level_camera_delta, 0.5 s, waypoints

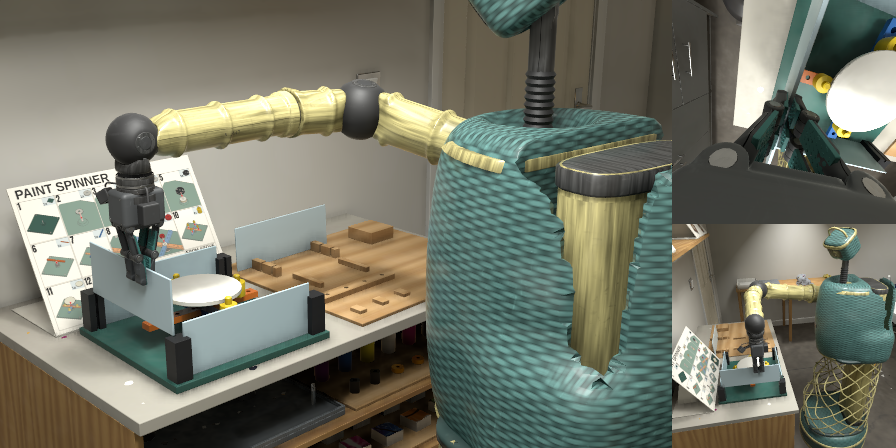R -340 551 1531, -1 100 -1, 75 1 67, 4. Base. Camera 731, 0 29 96, 100 1 0

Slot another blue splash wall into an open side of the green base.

R500527500500500500496 B500500500
